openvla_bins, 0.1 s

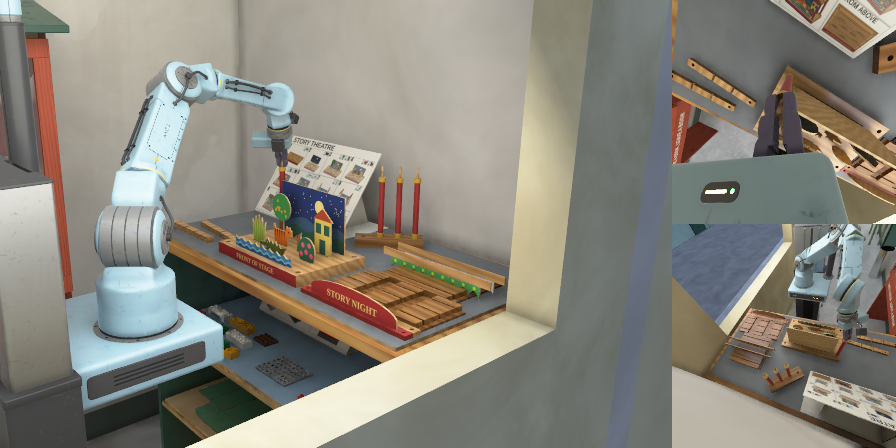R -146 -174 1893, 4 76 64, 99 5 -13, 5. Camera 603, 1 -96 -28

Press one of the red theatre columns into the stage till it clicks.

128 131 129 128 128 128 0
